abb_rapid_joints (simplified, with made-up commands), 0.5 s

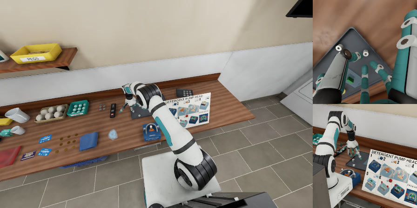R joints -23 64 63 0 54 26, 690 267 67, 0 -1 -100, 100 -5 0, 27, tips 0 -21 146, 113 -36 129, 12 17 146, -12 17 146, -112 -37 129. Torso joints 766. Base. Camera 20 173 881, 63 -14 -76, -21 -98 0
MoveAbsJ [-23.0,63.6,62.5,-0.3,54.1,26.0], v10, fine, tool0;
g_MoveTo 26.6;
Set_thumb [0.0,-21.1,146.1];
Set_index [112.7,-36.4,129.3];
Set_middle [12.3,17.5,146.4];
Set_ring [-12.4,17.4,146.3];
Set_little [-112.2,-36.5,129.2];
Set_torso [765.7];
Set_base [0.0,0.0,0.0];

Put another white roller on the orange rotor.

MoveAbsJ [-22.9,66.1,61.0,-0.1,52.9,29.8], v50, fine, tool0;
g_MoveTo 26.4;
Set_thumb [0.0,-20.5,146.0];
Set_index [112.8,-36.6,129.6];
Set_middle [12.3,17.1,146.4];
Set_ring [-12.3,17.3,146.3];
Set_little [-112.0,-36.9,129.4];
Set_base [-0.2,0.1,0.0];
